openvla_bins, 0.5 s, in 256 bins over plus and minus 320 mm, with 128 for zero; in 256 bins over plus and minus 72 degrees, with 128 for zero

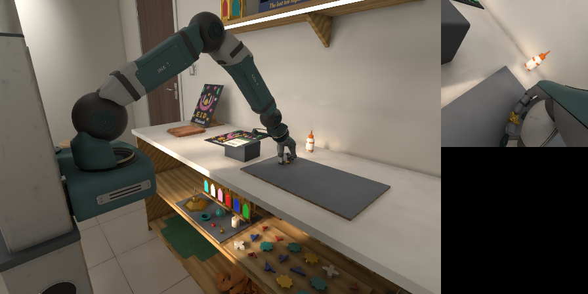R 271 70 953, 9 97 24, 76 -22 61, 10, tips 17 29 106, 18 65 108, 6 44 75. Base. Camera 379, -2 -95 -32

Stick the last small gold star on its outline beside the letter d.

128 128 128 128 128 128 7 128 130 128 128 125 128 128 128 128 128 128 128
